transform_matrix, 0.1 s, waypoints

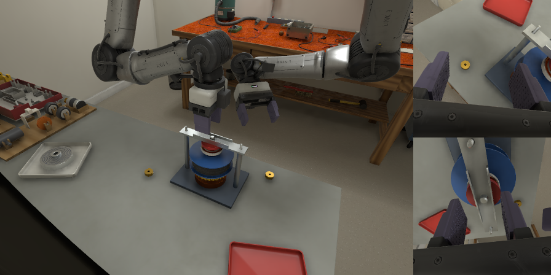R 105 9 198, 0 0 -100, -98 -21 0, 46. L -42 73 169, 54 70 -47, 79 -61 0, 78. Base. Camera 494 321 531, -62 -50 -61, -64 77 2
right matrix: 0.215 -0.977 0.001 0.105 -0.977 -0.215 0.002 0.009 -0.002 -0.001 -1.000 0.198; gripper: 0.046
left matrix: 0.285 0.793 0.538 -0.042 0.369 -0.609 0.702 0.073 0.885 -0.002 -0.467 0.169; gripper: 0.078
base: 0.000 0.000 0.000

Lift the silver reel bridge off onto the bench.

right matrix: 0.218 -0.976 0.001 0.104 -0.976 -0.218 0.001 0.013 -0.001 -0.001 -1.000 0.188
left matrix: 0.291 0.791 0.538 -0.042 0.374 -0.612 0.697 0.074 0.880 -0.002 -0.474 0.169
base: 0.000 0.000 -0.001
